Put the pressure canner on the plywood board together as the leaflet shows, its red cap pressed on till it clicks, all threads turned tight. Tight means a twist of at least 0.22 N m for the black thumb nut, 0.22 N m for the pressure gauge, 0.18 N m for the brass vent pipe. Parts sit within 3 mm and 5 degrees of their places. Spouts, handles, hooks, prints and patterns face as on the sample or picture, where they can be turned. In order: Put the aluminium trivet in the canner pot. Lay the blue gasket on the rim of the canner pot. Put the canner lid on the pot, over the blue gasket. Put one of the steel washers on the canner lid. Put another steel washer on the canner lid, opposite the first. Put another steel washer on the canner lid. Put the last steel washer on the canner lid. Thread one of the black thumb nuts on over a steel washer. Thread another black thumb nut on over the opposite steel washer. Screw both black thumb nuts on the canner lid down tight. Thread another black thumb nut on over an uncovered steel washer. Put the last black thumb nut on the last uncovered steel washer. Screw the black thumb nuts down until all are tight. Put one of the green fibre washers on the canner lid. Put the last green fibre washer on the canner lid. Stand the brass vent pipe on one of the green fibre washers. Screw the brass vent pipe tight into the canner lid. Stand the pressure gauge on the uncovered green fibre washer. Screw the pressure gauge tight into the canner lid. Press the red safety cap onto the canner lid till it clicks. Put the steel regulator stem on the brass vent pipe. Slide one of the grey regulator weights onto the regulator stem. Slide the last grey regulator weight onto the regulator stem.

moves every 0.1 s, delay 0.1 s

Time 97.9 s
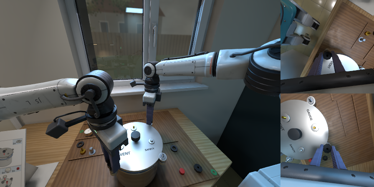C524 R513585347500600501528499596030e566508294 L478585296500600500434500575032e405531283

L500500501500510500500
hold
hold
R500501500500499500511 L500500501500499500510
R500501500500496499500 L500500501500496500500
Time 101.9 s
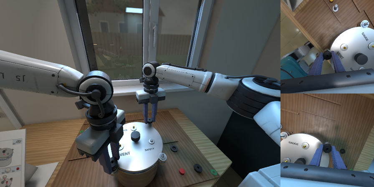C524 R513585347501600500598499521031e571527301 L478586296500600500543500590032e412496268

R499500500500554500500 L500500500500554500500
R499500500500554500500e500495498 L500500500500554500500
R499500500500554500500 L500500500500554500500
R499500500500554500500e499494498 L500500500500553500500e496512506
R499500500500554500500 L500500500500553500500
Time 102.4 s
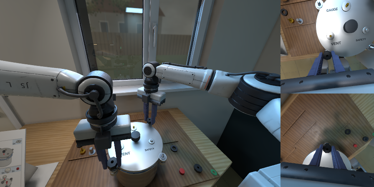C524 R513585347500600499568499427031e571524300 L478586296500600500600500508032e408505273

R499500500500554500500 L500500500500554500500
R499500500500554500500e500494498 L500500500500554500500
R499500500500554500500 L499500500500554500500
R499501500500554500500 L499500500500554500500
R499501500500554500500e499493498 L499500500500554500500e499510504
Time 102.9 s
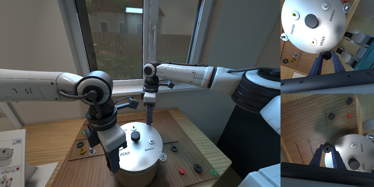C524 R513585347500600499461499408031e571521299 L478586296500600500549500413032e405515277

R499501500500554500500 L499500500500554500500
R499501500500554500500 L499500500500554500500
R499501500500554500500e499493497 L499500501500554500500
R499501500500553500500 L499500501500554500500
R499501500500553500500 L499500501500554500500e500508503
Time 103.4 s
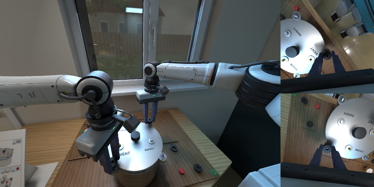C524 R513585347499600500403499477031e570517298 L478586296500600500459500409032e405520279

R499501500500554500500 L499500501500554500500
R499501500500554500500e496491497 L499500501501553500500
R499501500500554500500 L499500501501553500500
R499501500500554500500e495492497 L500500501500554500500
R499501500500554500500 L500500501500554500500
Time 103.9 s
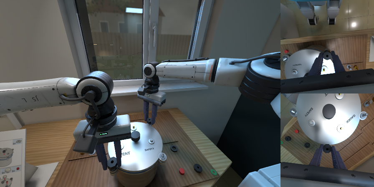C524 R513585347500600501430499572031e569513297 L478586296500600500401500489032e405526281

R498501500500554500500e495492496 L500500501500554500500
R498501500500554501500 L500500501500554500500
R498501500500550501500e495492496 L500500501500550500500e501506502
R498501500500530500500 L500500501500531500500
R498500500500510500500 L500500501500511500500
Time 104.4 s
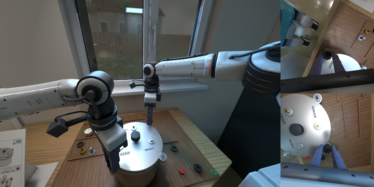C524 R513585347500600501520499598031e566509294 L478586296500600500434500575032e405531283

hold
hold
R500500500500500500500
hold
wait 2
R499500500500498500510 L500500501500498500510
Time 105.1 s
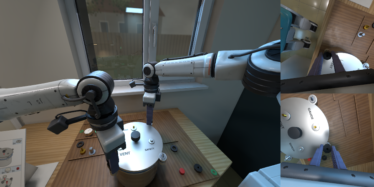C524 R513585347501600500524499597031e566508294 L478586296500600500438500578032e405531283

R498500500500495500500 L500500501500496500500
R498500500500487501500 L500500501500487499500
R498500500500477501500 L500500500500476500500
R500500500500464500500 L500500499500464500500
R501500500500453500500e504506503 L501500500500453500500
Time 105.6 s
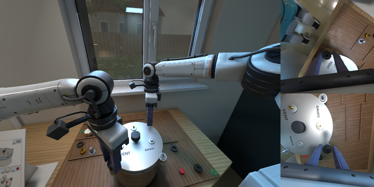C524 R513585347500600500497500600041e567510295 L478586296500600500419500559042e405530283

R501501500500449500500 L500500500500448500500
R500501500500448500500 L500500500500447500500e499488496
R500500500500448500500e503507503 L500500500500447500500
R500500500500448500500 L500500500500447500500
R500500500500447500500 L500500500500447499500
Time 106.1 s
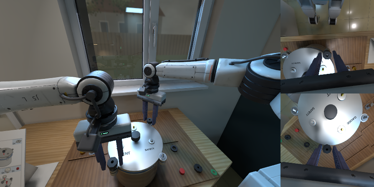C524 R513585347499600500415499552041e569514297 L478586296500600500407500464042e405525281

R500500500500447500500e502506502 L500500500500448499500
R500500500500448500500 L500500500500448500500
R500500500500448500500 L500500499500447500500e501488496
R500500500500448500500 L500500500500447500500
R500500500500448500500e500504501 L500500500500447500500
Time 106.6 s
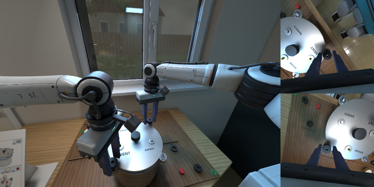C524 R513586347499600499411499455041e570518298 L478586296500600500482500402042e405520279

R500500500500448500500 L500500500500447500500
R500499500500447500500 L500500500500447500500e501486494
R500500500501447500500 L500499500500448500500
R500501500500448500500e501504501 L500499500500448500500
R500501500500448500500 L500500500500447500500
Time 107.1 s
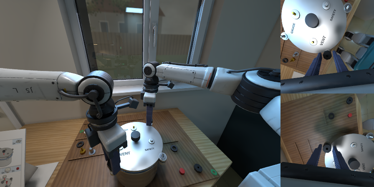C524 R513585347500600499491499400041e571521299 L478586296500600500574500433042e406513277

R500500500500448500500 L500500500500447500500
R501500500500448500500e500504501 L500500500501447500500e503486492
R500500501500448500500 L500500500501447500500
R500499500501447500500 L500500500500448500500
R500500500500449500481e502502501 L500500500500450500481e506485493
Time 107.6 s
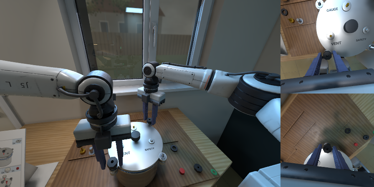C524 R513585347501600499579499439041e571524300 L478585296500600500596500528042e408505273

R500501500500460500500 L500500500500459500500
R500500500500472500500 L500500500500471500500
R499500501500486500500 L500500500500486500500
R499500500500501500500 L500500500500501500500
R499500500500524500500 L500500500500524500500
